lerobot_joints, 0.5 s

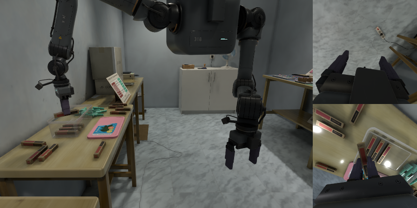R joints 3 118 -110 102 15 16 -27, -61 -680 133, 0 0 -100, -93 -37 0, 18. L joints 7 -6 -38 87 -4 -96 42, 390 -38 14, 0 0 -100, 0 -100 0, 94. Torso joints 439. Base. Camera 836 -485 408, -92 27 -29, 28 96 -1
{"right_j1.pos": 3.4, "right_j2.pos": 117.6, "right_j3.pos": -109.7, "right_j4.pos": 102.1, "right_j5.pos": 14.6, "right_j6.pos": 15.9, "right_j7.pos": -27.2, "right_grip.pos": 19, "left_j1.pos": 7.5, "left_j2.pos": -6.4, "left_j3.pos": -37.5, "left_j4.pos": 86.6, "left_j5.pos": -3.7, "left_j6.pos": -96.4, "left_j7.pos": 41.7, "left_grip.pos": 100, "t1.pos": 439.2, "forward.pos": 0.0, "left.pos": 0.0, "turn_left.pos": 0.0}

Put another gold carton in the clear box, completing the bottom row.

{"right_j1.pos": 19.0, "right_j2.pos": 113.2, "right_j3.pos": -139.8, "right_j4.pos": 94.6, "right_j5.pos": 28.3, "right_j6.pos": 17.7, "right_j7.pos": -1.5, "right_grip.pos": 13, "left_j1.pos": 7.6, "left_j2.pos": -6.4, "left_j3.pos": -37.6, "left_j4.pos": 86.5, "left_j5.pos": -3.7, "left_j6.pos": -96.3, "left_j7.pos": 41.8, "left_grip.pos": 100, "t1.pos": 439.3, "forward.pos": -0.1, "left.pos": 0.0, "turn_left.pos": 0.0}
